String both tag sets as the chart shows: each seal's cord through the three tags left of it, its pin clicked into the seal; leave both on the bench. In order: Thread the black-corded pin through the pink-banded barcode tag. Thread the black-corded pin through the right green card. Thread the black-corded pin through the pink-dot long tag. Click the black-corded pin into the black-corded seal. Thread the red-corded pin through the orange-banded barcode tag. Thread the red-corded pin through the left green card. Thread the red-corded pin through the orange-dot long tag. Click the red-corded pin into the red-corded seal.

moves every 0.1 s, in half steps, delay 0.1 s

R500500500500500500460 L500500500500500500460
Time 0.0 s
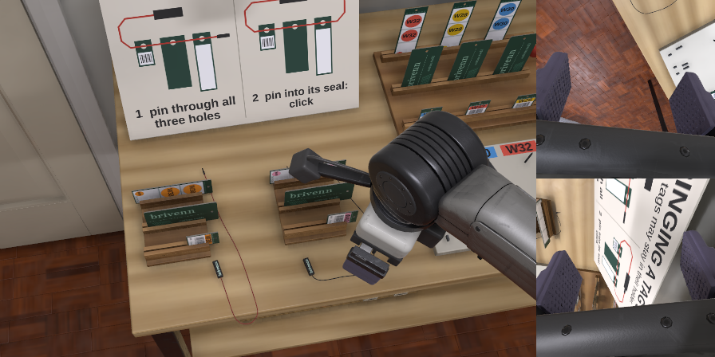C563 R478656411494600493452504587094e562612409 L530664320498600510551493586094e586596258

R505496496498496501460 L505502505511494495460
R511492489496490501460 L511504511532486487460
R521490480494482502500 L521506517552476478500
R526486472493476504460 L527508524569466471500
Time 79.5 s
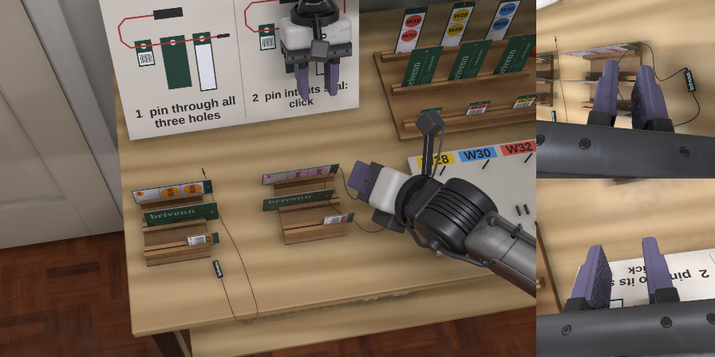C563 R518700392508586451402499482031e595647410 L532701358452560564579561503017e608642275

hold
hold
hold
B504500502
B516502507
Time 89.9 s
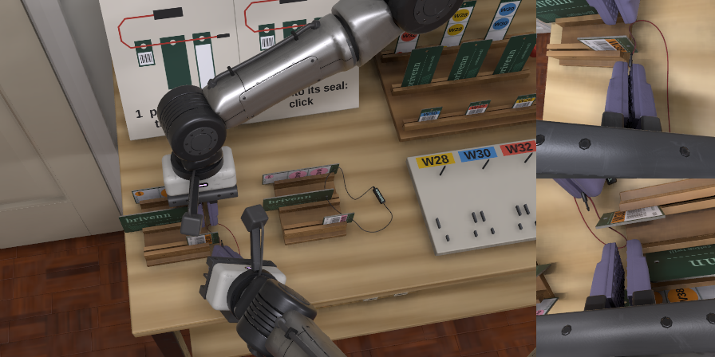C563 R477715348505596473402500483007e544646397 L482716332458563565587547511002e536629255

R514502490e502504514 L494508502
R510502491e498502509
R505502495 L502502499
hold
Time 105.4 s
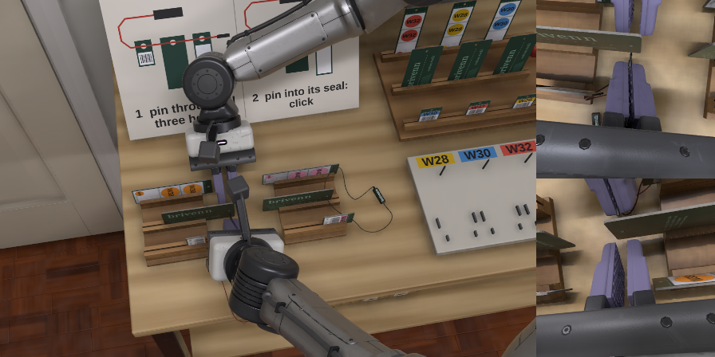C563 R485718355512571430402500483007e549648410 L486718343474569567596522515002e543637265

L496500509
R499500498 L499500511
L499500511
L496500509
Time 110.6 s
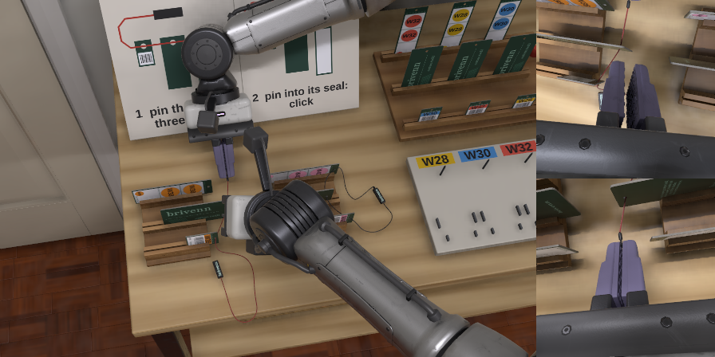C563 R484713365512571431402500483001e551648416 L490705346465584541594532514007e560642269

R502488506502498499500 L485498550472492505500
R501496502502500499500 L481514551
L482520540e479508545
R499500498 L491514519e485502521
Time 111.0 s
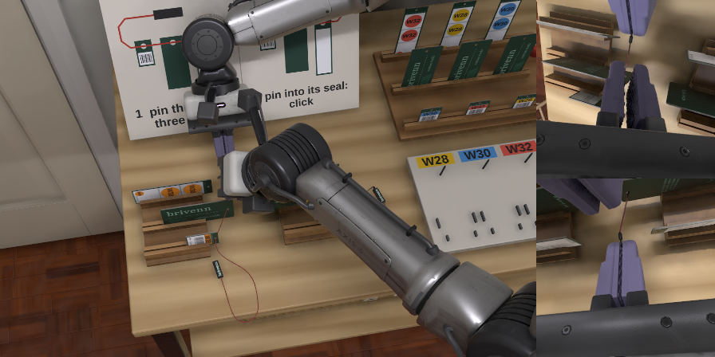C563 R484711367512573432402500483001e553648418 L487705356461588527592537513007e560646284

Le495500505
L502500501
hold
hold
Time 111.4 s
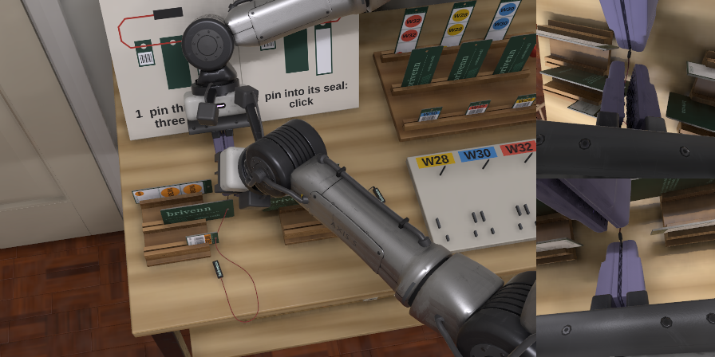C563 R484711367512573432402500483001e553648418 L486706357461588527592537513007e559646286

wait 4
L496508501504500501500
L492514502509500502500
L492516502509500502500
L495512504509500502500
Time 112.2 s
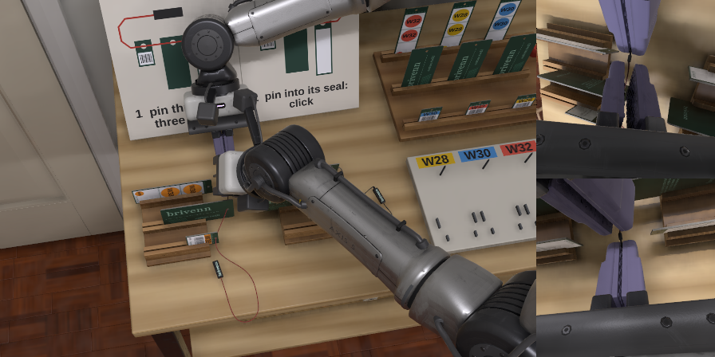C563 R484711367512573432402500483001e553648417 L485708357460587530592537515007e558646286

L497508503
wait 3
L500500500500500500493
hold
L501502502
hold
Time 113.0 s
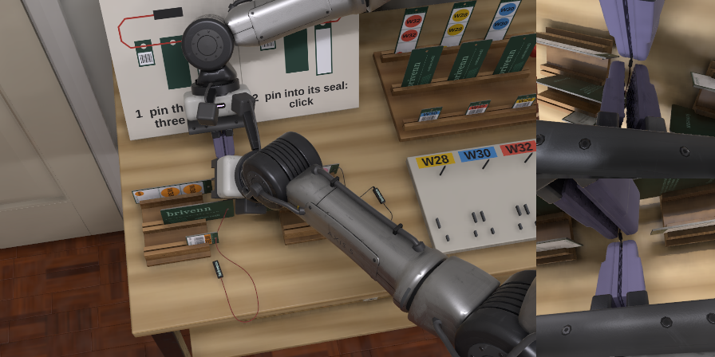C563 R484711367512573432402500483001e553648417 L485709358459585533591538516007e558646287

hold
L502500499
hold
hold
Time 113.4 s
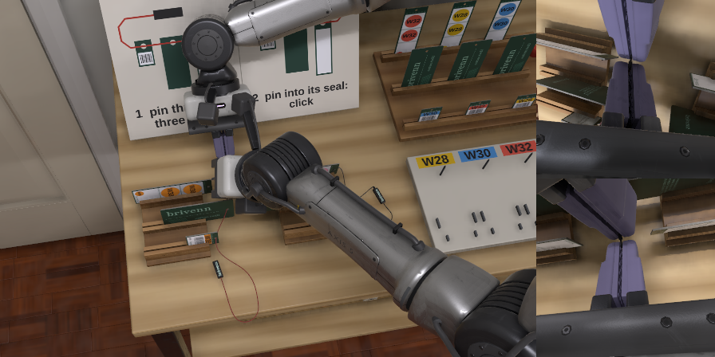C563 R485711367512573432402500483001e553648418 L485710358459585533591538516002e558646287

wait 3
R500500500502500499514
R498500501502500501508
R498500507 L505496496498502501500
R497500513 L511492493496502499500
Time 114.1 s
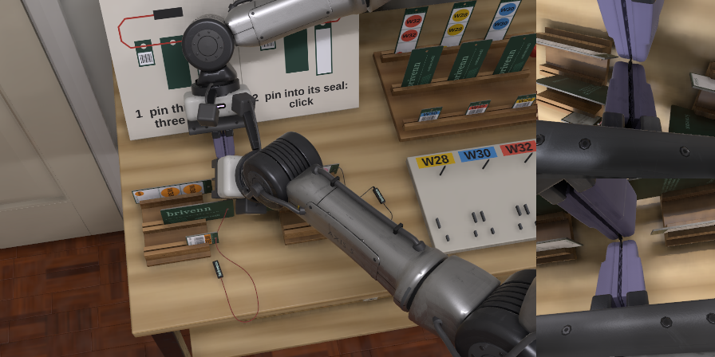C563 R484711367512573433402500482006e553648418 L485709358459585532591538515002e558646287

R494500514502500499500 L523490485
R491500511 L532494479498500501500e522498473
R486500504502500499500 L531512471496500499500
R484502500502500499500 L523530471496502499500
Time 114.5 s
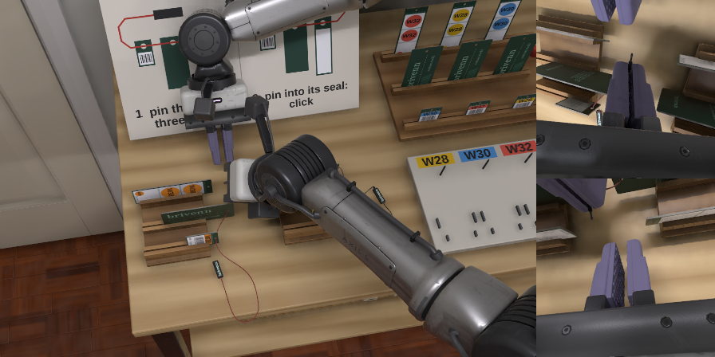C563 R483711369512574434402500482007e552648419 L490708354460586531592538514002e562646283

R478502496502500501500 L509536481
R476504494502500501500 L492532488
R475506492 L471520491
R476508494502500499500 L454508492
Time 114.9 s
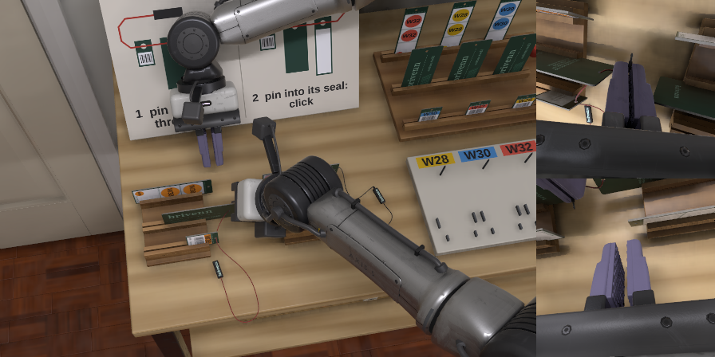C563 R479712368512575435402500482007e548648418 L491715351460587530592537513002e563646282

R478508494 L441502489e451494503
R479510493502500501500 L439500490e449492502
R484510494502500501500 L448498491e455494504
R491512496 L461498494e468496503
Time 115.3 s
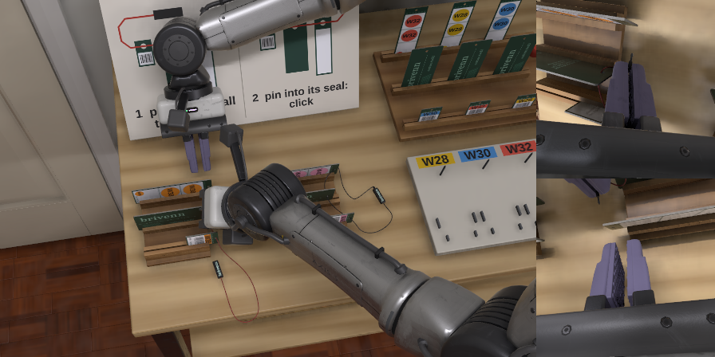C563 R474713367511576436402500482007e543648416 L479716349460587530592538513002e554645282

R498512499502500499500 L478500496e482496501
R501512498
R507510496502500501500 L504502507
R514512496 L512502513
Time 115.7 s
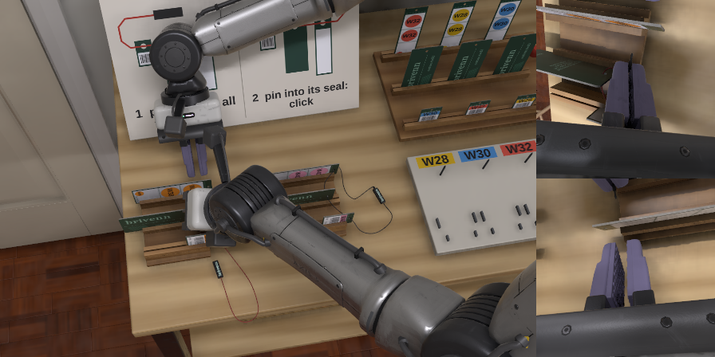C563 R473716366511577437402500482007e541648415 L475716348460587530592537513002e549644283

R517512495502500499500 L514504519
R515510494502500499500 L509504518
L503502512
hold
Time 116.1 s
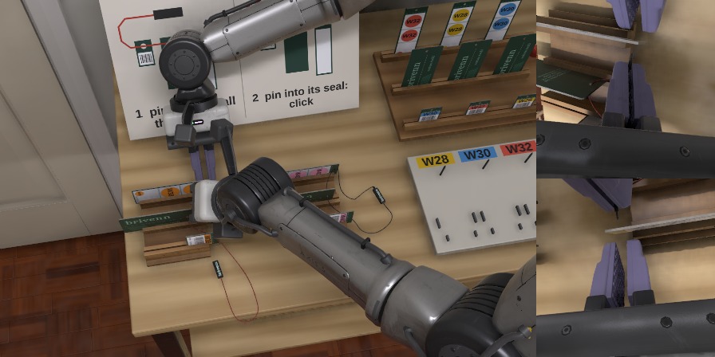C563 R476718365511577438402500482007e542648415 L478716352460587530592537513002e551645286

hold
hold
hold
hold
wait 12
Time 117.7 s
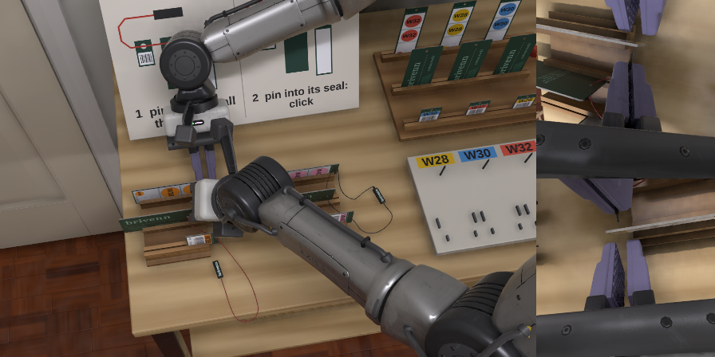C563 R476718365511578438402500482007e543648415 L478716352460587530592538513002e551645286

hold
hold
hold
hold
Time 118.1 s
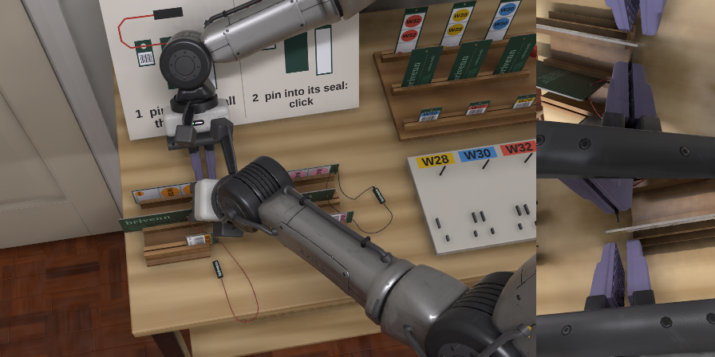C563 R476718365511578438402500482007e543648415 L478716352460587530592538513002e551645286

hold
hold
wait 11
L501500504
R502500499 L502502506
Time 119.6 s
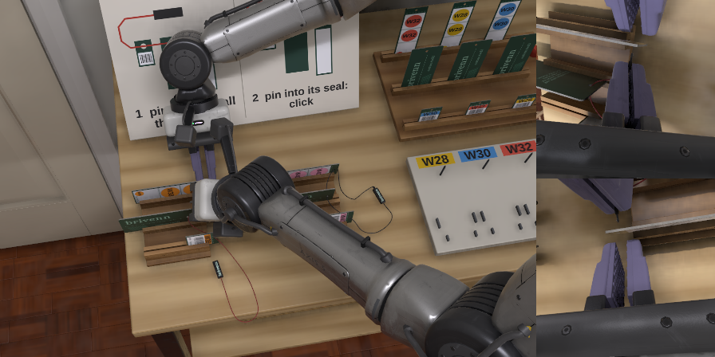C563 R476718365511578438402500482007e543648414 L478716352460587530592538513002e551645286

R501500498 L502502508
L500500508
L498500509
R500500500 L497500511
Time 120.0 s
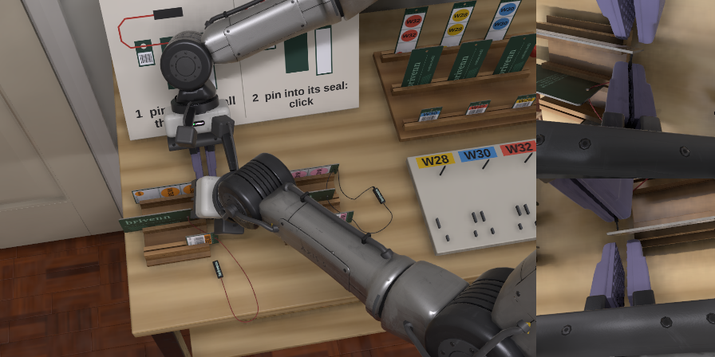C563 R477718365511578438402500482007e543648414 L478717353460587530592538513002e551645287

R501500498 L496498509
L496498507
R501502498 L501500504
L505500503
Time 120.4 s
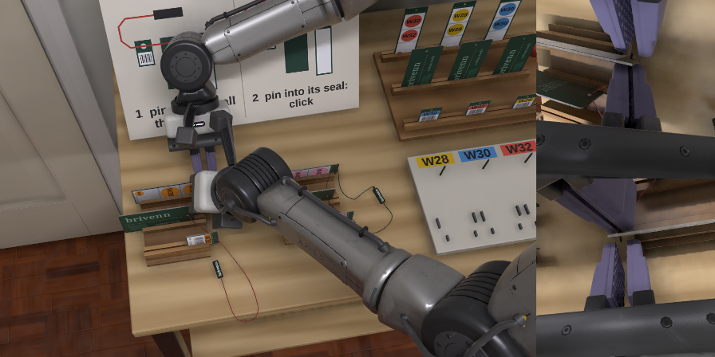C563 R477718364511578438402500482007e543648414 L477716355460587530592537513002e550646289

R502500499 L502502501
L497502503500500500500
R501500498 L499502502
L502500501
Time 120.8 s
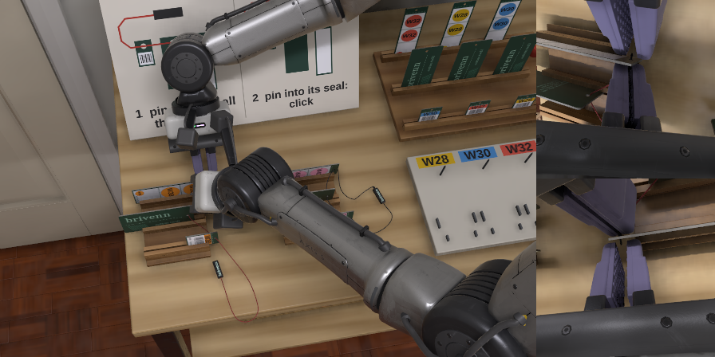C563 R477718364511578438402500482007e543648414 L477717355460587530592537513002e550646289

hold
L498502501
hold
L498500501
